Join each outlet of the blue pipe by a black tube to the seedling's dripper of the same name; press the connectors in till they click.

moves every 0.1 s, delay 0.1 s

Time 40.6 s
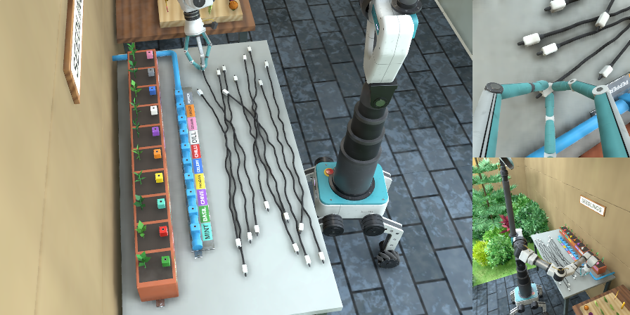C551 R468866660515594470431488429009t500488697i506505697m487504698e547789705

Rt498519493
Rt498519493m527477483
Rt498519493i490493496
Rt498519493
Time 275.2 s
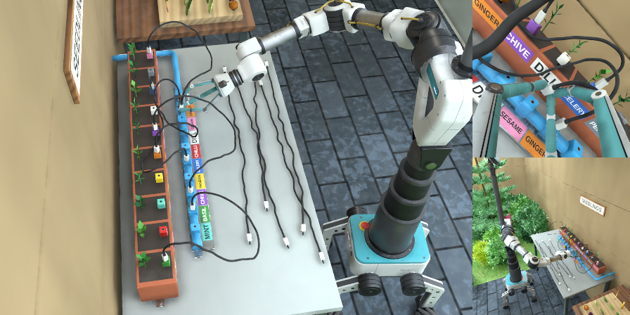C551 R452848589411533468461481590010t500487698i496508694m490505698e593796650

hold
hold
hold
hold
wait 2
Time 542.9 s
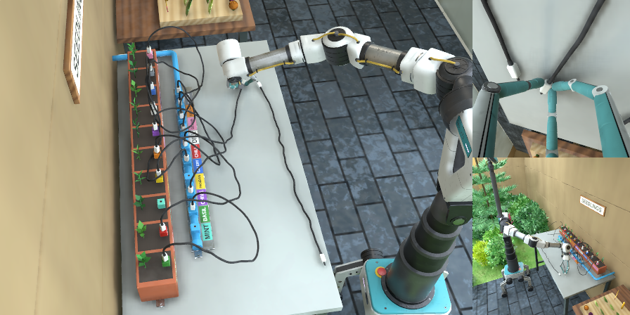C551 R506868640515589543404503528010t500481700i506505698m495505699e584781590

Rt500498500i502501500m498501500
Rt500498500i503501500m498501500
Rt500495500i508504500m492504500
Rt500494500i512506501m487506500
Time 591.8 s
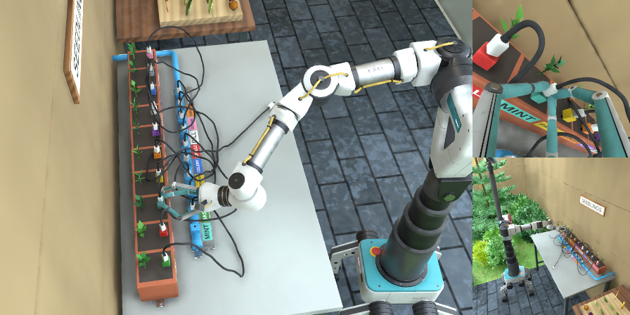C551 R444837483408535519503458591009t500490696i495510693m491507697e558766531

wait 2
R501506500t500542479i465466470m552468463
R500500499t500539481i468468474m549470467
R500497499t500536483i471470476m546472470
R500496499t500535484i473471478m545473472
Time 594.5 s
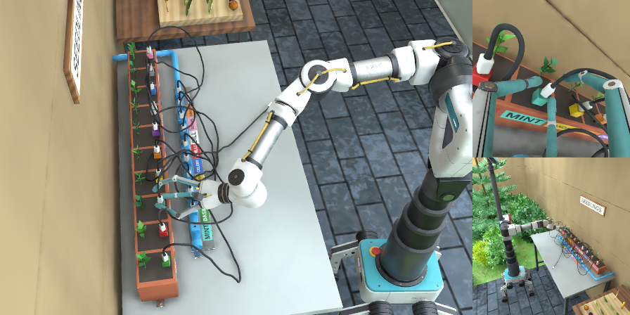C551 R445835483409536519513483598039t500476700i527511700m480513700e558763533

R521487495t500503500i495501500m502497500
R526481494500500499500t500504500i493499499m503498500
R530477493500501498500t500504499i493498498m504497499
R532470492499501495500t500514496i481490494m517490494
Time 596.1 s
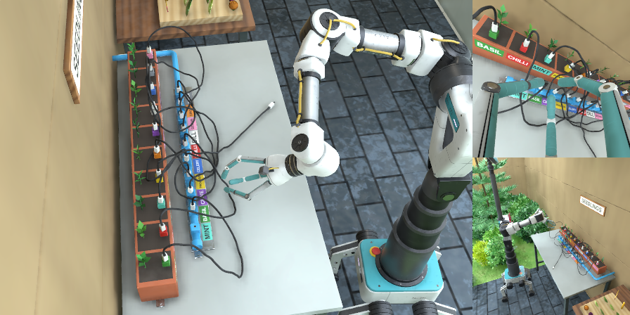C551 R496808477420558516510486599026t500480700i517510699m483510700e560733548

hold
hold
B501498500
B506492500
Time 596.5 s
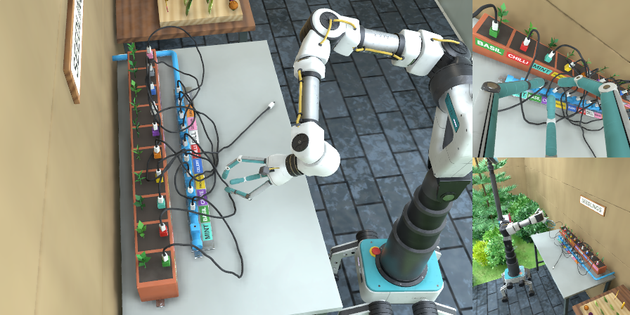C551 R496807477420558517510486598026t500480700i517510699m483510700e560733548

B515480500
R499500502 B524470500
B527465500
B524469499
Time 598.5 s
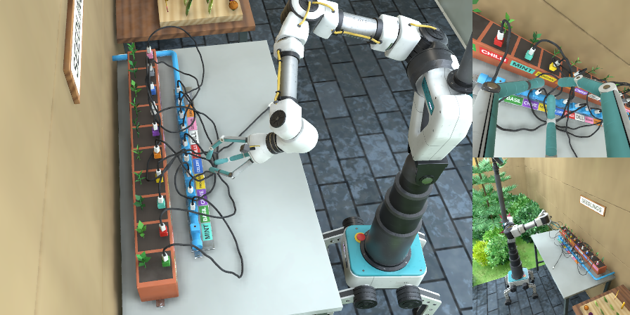C551 R485808496422560515507484599026t500480700i517510699m483510700e548732567

R535501547504488487500
R539502555504486484500
R540503560504485483500
R538505563505485483500
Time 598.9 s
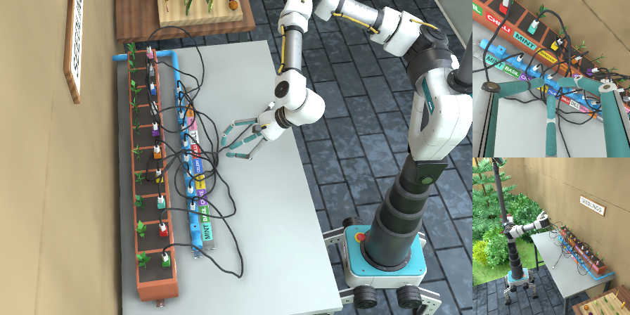C551 R498809512431572507489480597026t500480700i517510699m483510700e552729588

R535506564505485484500e539503580
R532508565505486484500
R529509565504487485500
R527510566504488485500
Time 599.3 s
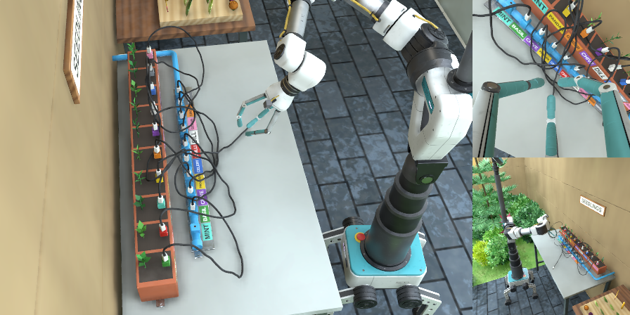C551 R510813535445583500468479592026t500480700i517510699m483510700e564730617

R526512566504487486500
R525513566504487486500e556524555
R524515566504487486500e556525548
R522517566504487486500e554524540
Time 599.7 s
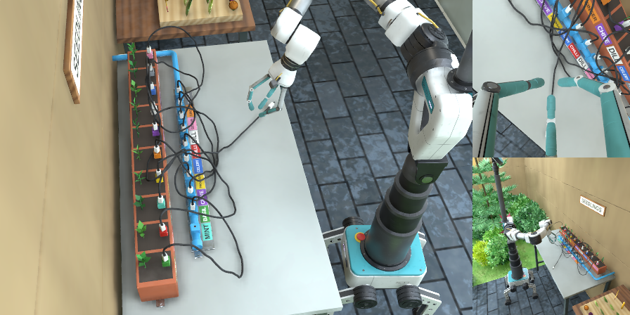C551 R519817556458591497453482586026t500480700i517510699m483510700e583737639

R520519566504487486500
R518521566505487486500
R516523566505488487500
R515525565504488487500
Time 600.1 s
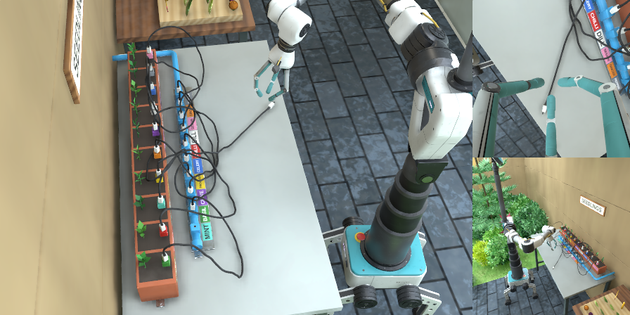C551 R528825583477597496435488575026t500480700i517510699m483510700e601746652

R512529563504489488500
R510533560504489488500
R507538552504490490500
R505541543503492492500e505509502
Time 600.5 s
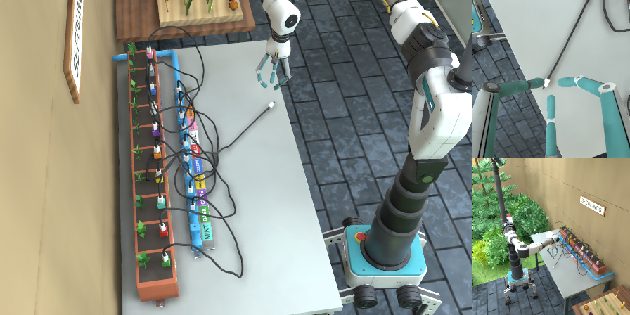C551 R533836606492600498425496565026t500480700i517510699m483510700e611753657

R503540530502495495500e499507501
R501537520502496496500e495505499
R501529510e494504499
R500520505
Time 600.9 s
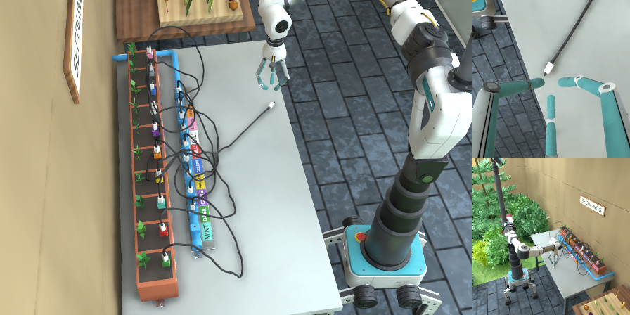C551 R534850617500600499420500560026t500480700i517510699m483510700e611756657

hold
R501503500
hold
hold
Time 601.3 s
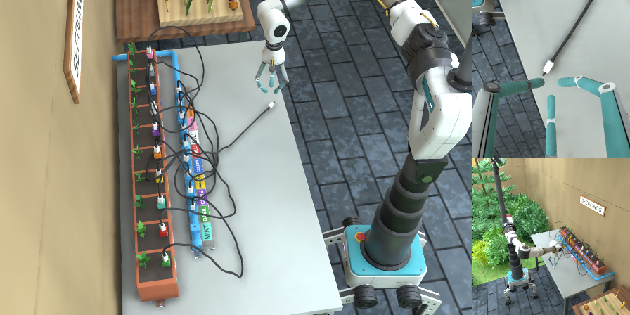C551 R534854618500600500420500560026t500480700i517510699m483510700e610756657

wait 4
R501498498
hold
hold
hold
R501505496
R501512492
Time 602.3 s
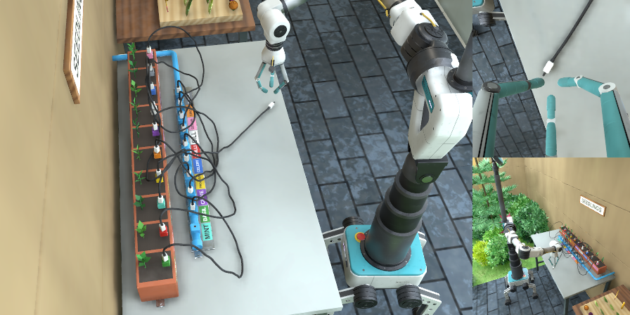C551 R534854618500600500420500560026t500480700i517510699m483510700e610756657

R501522488500501500500
R501528485500502500500
R501529488
R501525491
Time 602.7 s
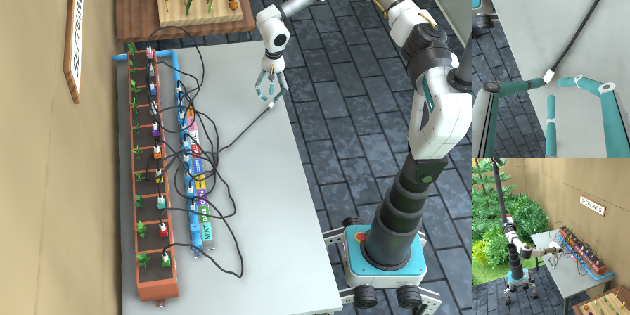C551 R534862614500600500421500561026t500480700i517510699m483510700e607757656

R501519496
R501513498
R501507499
R501502499
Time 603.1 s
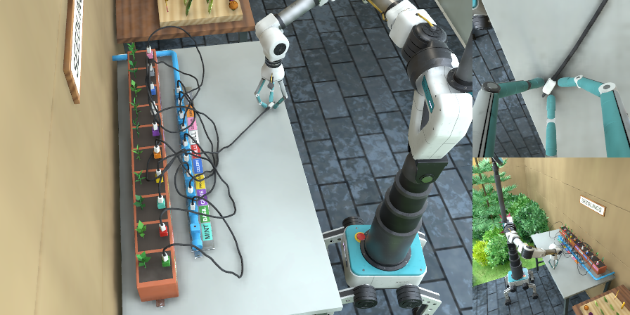C551 R534869613500600500421500561026t500480700i517510699m483510700e603759654

hold
hold
R501499499t500505500i496498500m504498500
R501498499
Rt500505500i496498500m504498500
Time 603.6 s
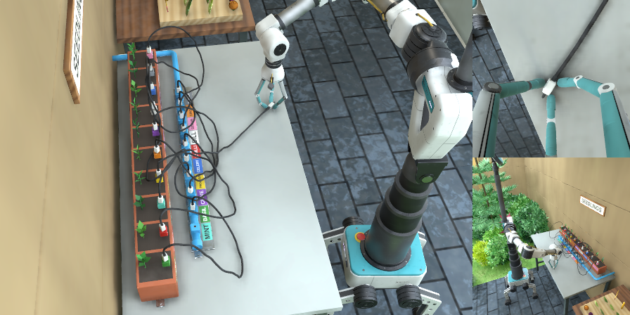C551 R534869613500600500421500561022t500483700i515509699m485509699e603759654

Rt500501500i499499500m501499500
Rt500514495i485490494m516490493
R501499499501500499500t500527488i469481484m532481483
R500500497506499495500t500536483i462476477m540475476
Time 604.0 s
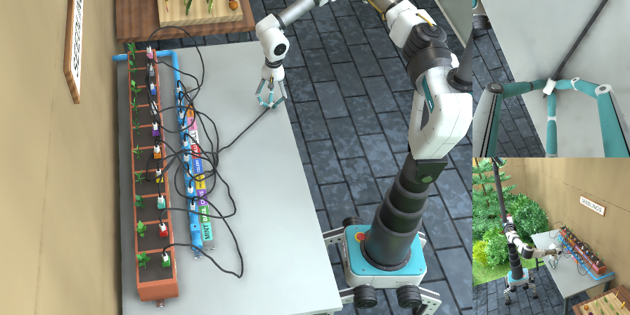C551 R534869613500600500421500561016t500485700i511507699m488508699e603759655

R498501496512497491500t500536483i472476482m532477480
R497501494515493488500t500526489i476481486m523481487e452492475
R497501494516490486500t500522491i480483488m519483489
R497502494515486484500t500526489i476481485m523480486
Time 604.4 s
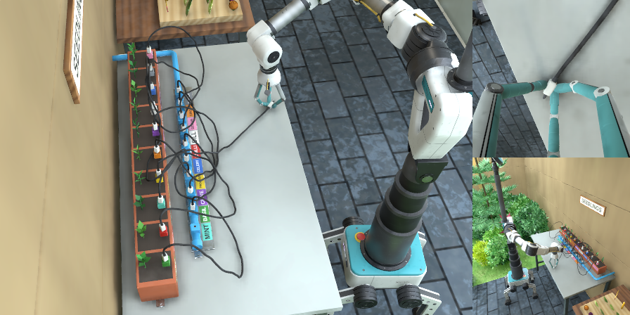C551 R534869612510599513418501557008t500487698i504508696m497508696e594758650

R498503495515483482500t500529487i472478482m528478483e454509467
R498504495513479480500t500532485i469476480m532476480
R499505495511476478500
R499505495508473475500
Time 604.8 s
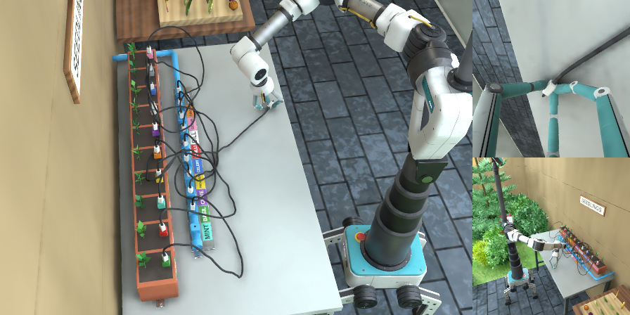C551 R533870612524592531410509542007t500487698i503508696m496508696e577758638

R498505496506471472500
R499506496503468468500
R500507496501469467500
R501505497499478475500
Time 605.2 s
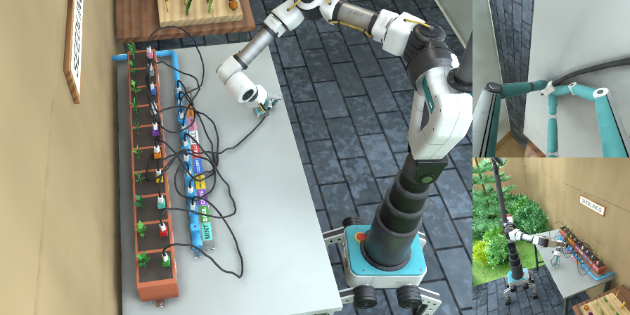C551 R533870612540576551410542507008t500487698i499508694m493506697e563762623

R502500499i477477483m537478478
R504490501500496495500i482477486
R504479501i483477486
R502470500t500532486i479478484m538479478
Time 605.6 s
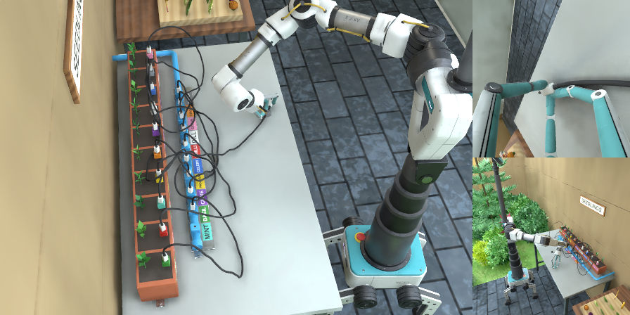C551 R533868612544570556418557494009t500487698i495507693m490504698e558765616

R501468499t500525490i486482490m530484484
R501477499t500522492i490484492m526486487
R501488500
Rm526485487
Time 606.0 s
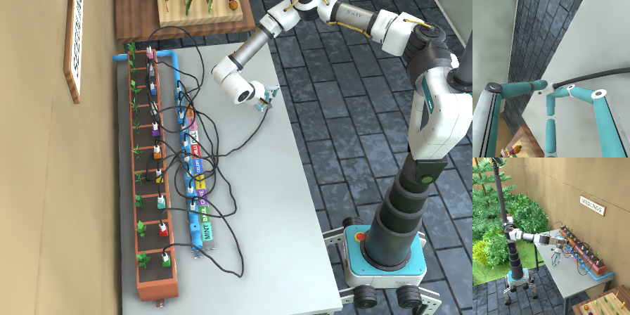C551 R533859612544570557418557494010t500486698i495508694m490505698e560759618

hold
hold
R501494495499501502500
R501487490498503505500
R501476482496506509500
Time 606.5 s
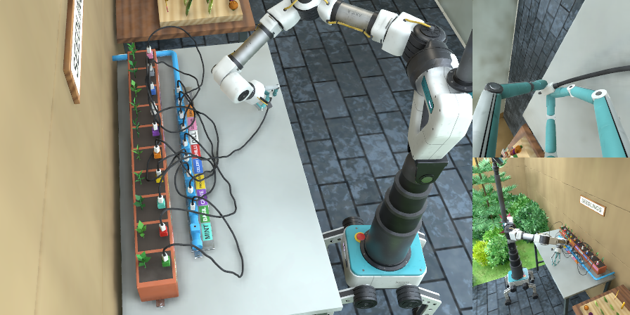C551 R533858612544569557418557495010t500486698i496508694m490505698e560759619

R502467475495508513500
R503457468493510517500
R502451463492512519500m526484486
R502449459490514521500t500524491i487482491m528482485e521470519
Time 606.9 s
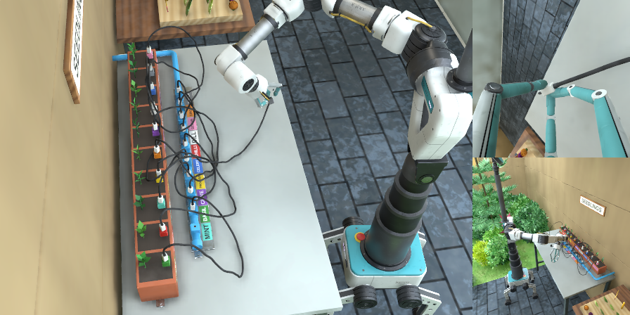C551 R533849604538579549410544499010t500486698i496508694m490505698e564752624

R501452456490514521500e519474516
R498459450490514522500t500528489i483480488m532480482e514479510
R495467445490515522500t500523492i489484492m526484486e508486505
R492476439489515523500e501488497
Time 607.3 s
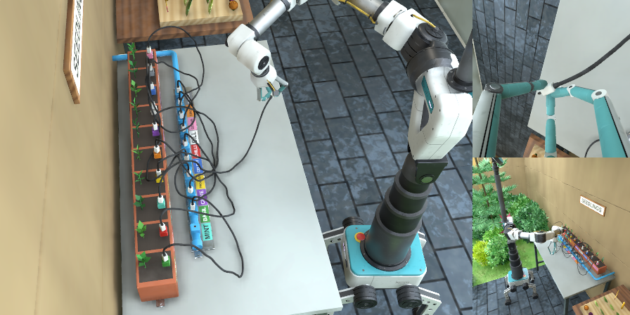C551 R532834590524590536403522509009t500486698i496507694m490504698e570742630

R489481435489515523500t500524491i487483491m528482485
R488485432489515524500t500523491i489484492m526483486
R487487430489515524500t500525490i487483490m528482484
R488488430489515524500t500523491i489484492m526483486
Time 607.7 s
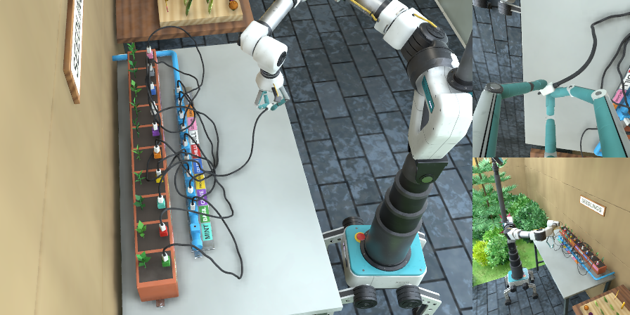C551 R528827568502598521403497525009t500486699i496507694m490504698e569738627

R488489430489515524500t500525491i487483491m528482485e483488473
R488489430489515524500t500523491i489484492m526483486e481486467
R488489430489515524500t500525491i487483491m528482485e479485459
R486490431489515524500t500523491i489484492m526483485
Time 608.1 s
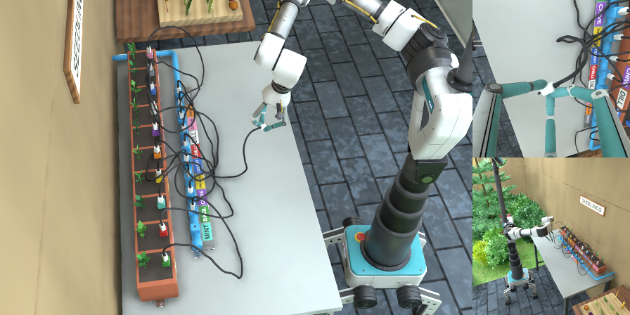C551 R520822540473596510416472546009t500486699i496507694m490504698e562734616

R482493433489515524500t500525490i487483490m528482484
R475497438489515524500t500523491i489484492m526483485
R467501443488515525500
R458506449488515525500m526483486
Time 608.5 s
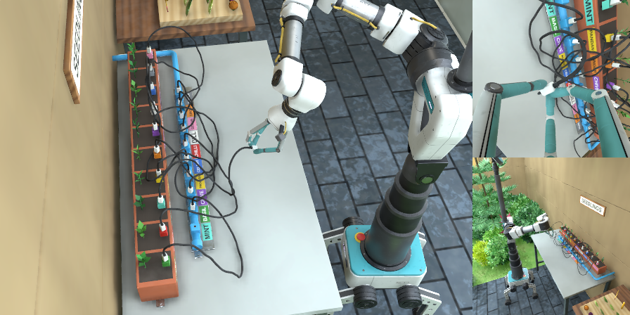C551 R514819519451587506434459562009t500486698i496507693m490504697e554730596

R451510454489515525500t500527490i485482490m530480483
R447513456489515525500t500530488i481480487m533478480
R445514458490515525500t500533486i478478484m537476476
R449516461490513523500
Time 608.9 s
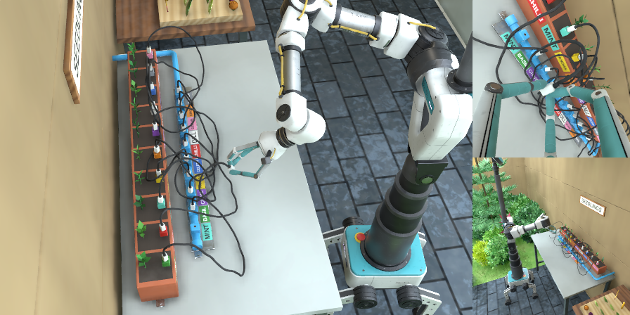C551 R494821499426567507464453580009t500486699i495507693m490504697e547736575

R455518464491512521500t500532486
R465522469493510517500
R474525474495507513500
R483528479497505509500
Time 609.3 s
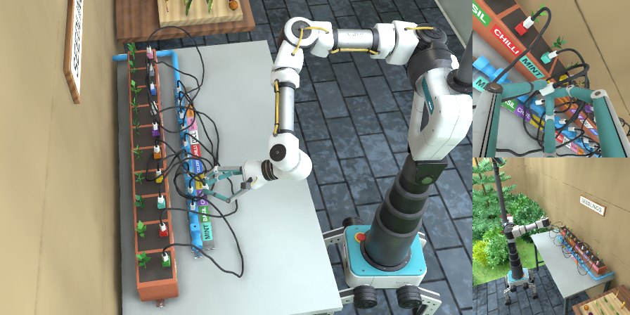C551 R477826486413548513489456589010t500486698i494506693m489503697e545748555

R489531483498503506500
R493532484498503505500t501529488i483481487m535479479
R495531485498502505500t501522492i491485493m527484485
R496528485498502504500t500526490i489484492m529487487
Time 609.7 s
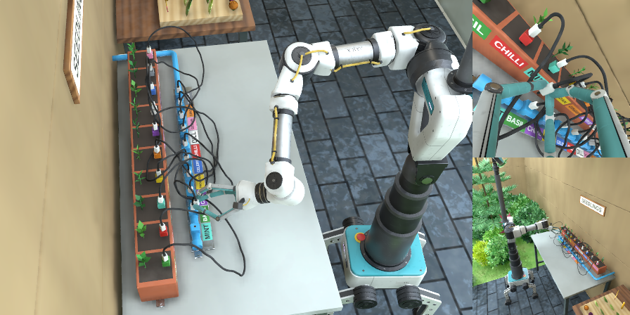C551 R471836479410541516497459591010t500486698i494506693m489503697e546760544

R497525487499501503500
R498519490499501502500
R498513494
R500506496
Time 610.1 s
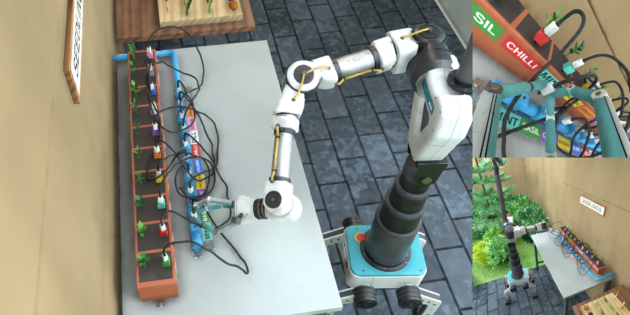C551 R469845474409538517501460592010t500486698i495507694m490504698e548768536

R500503498500500501500
hold
hold
R501499500
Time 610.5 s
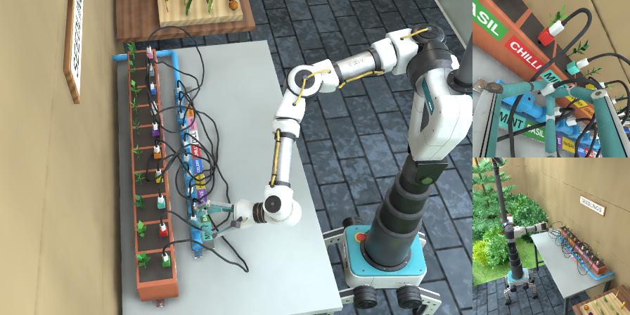C551 R469847473409537517502461592010t500486698i495507694m490504698e549770535

hold
hold
hold
hold
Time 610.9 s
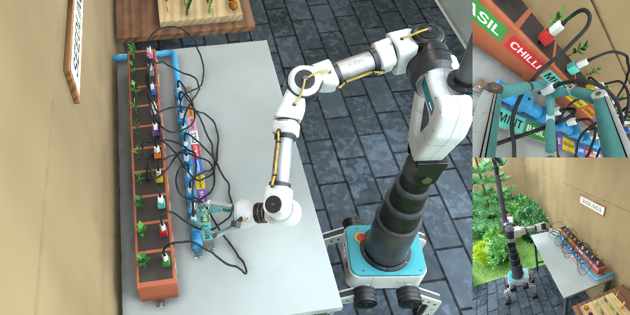C551 R469847474409537517502461592010t500486698i495507694m490504698e549770535

hold
hold
hold
hold
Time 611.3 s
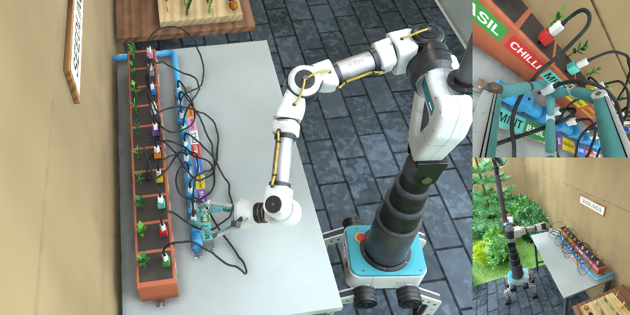C551 R469847474409537517502461592010t500486698i495507694m490504698e549770535

hold
hold
hold
R501507500502500502500
R502514501503500504500
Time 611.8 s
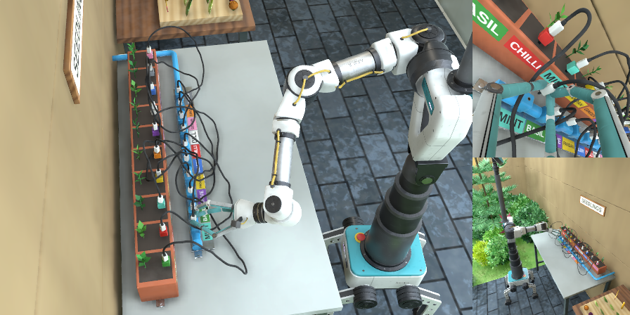C551 R469847474409537517502461592010t500486698i495507694m490504698e549770535

R502517500503500504500
R502514500
R501511500
R501509500
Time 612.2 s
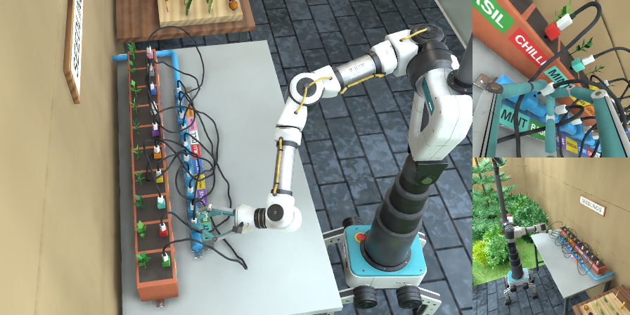C551 R469852474407532518503458591010t500486698i495507694m490504698e551775532

R501508499
R501506499
R501506500
R501507500t500528488i484480489m532482483
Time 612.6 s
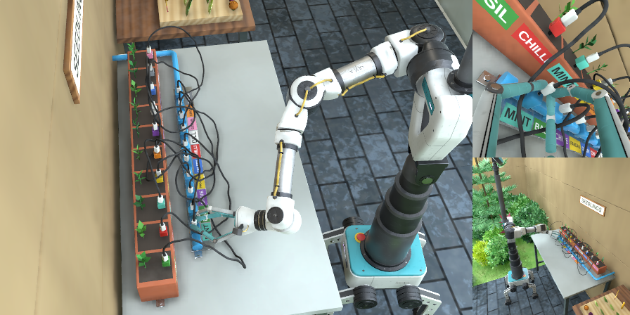C551 R469854474407532519504458591009t500487698i496508694m490505698e551777531

R501507500t500531486i480478486m536480480
Rt500534485i476476483m539478477
hold
hold
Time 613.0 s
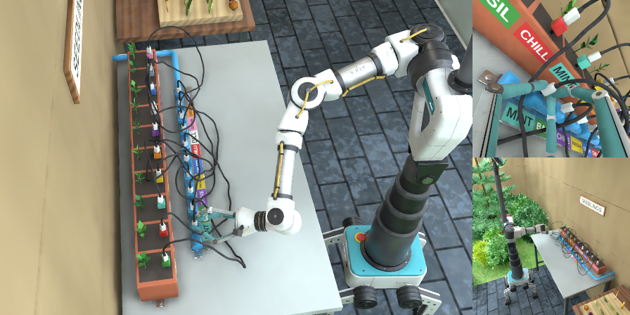C551 R469855474407532518504458591009t500488698i495508694m490506698e552778531

hold
R502504499501500498500t500539481i470472477m546474471
R503504499502500496500t500547474i461467467m555468460
R503504499501500492500t500548473i460466465m556467458
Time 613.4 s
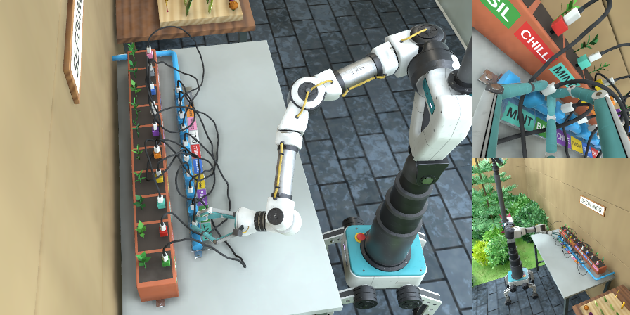C551 R469855474407532518504458591009t500488698i495509693m491506698e552778531

R503504499499500490500t500548473m556467457
R503504499499500491500i461465465
hold
hold
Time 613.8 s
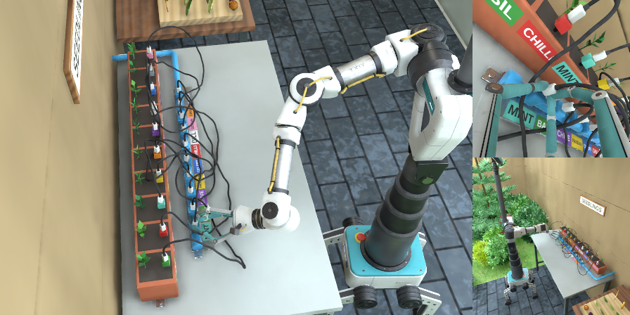C551 R469855474411541519500458591010t500489697i494509693m490506698e551776533

hold
R503507499
R502509499500500497500
R502511499
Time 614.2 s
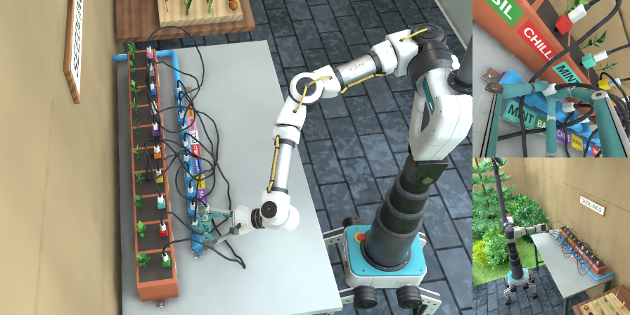C551 R469856473411541519500458591009t500489697i494509693m490506698e550775533

R503513500
R504515500
R504516500
hold
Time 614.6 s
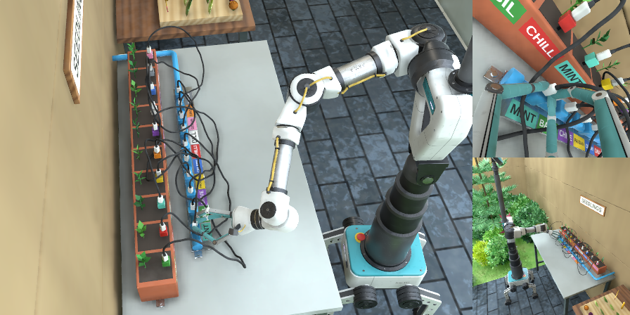C551 R469857473411542519499458591010t500490696i494510693m491507698e551776533

hold
hold
R502505499t500544476i463465467m554467460
R500498498t500541479i467467472m550469465
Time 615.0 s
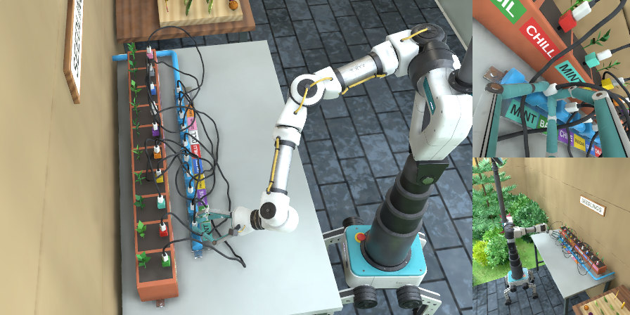C551 R469857473411542519500458591010t500490696i494510693m491507698e551777532

R500496498t500538482i470469476m547471469
R500495498t500536483i472471478m546473471
Rt500535484i474472479m544474472
Rt500534484i475473480m544475473
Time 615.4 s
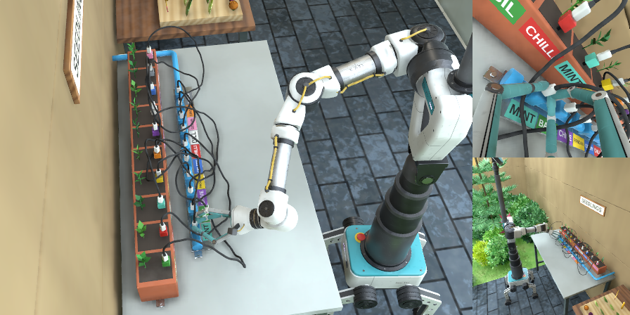C551 R469857473412544519499458591010t500489697i493509693m489506698e551776533

Ri476473481m543475474
Rt500533485i477474482m542476475
hold
Rt500532486i477476483m541477476
Rt500523491i487482490m530483484
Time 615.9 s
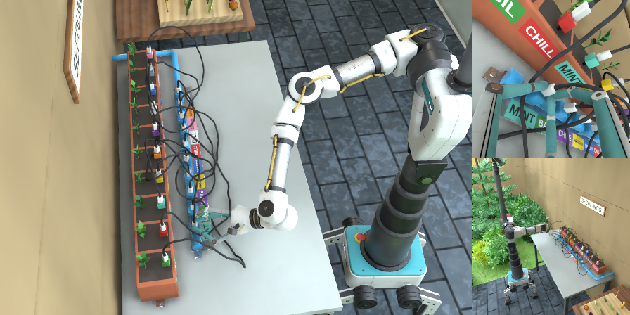C551 R469857473412544519498458591010t500489697i493509693m489506698e550775533

Rt500503499i508494501m509495496
Rt500489502i523503506m493505501
Rt500488502i525504506m490506501
R500498497t500488502i523502505m489506501
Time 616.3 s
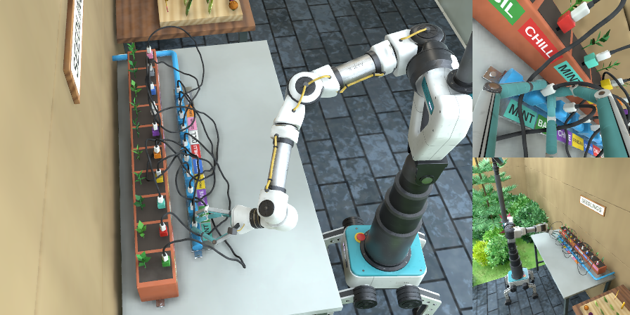C551 R469856474412544519499458591018t500482698i503513696m487508698e550775533

Rt500493501i519498503m492504501
Rt500496501i516499502m495502501
Ri515498502
R501497499494503502500t500499500i513498501
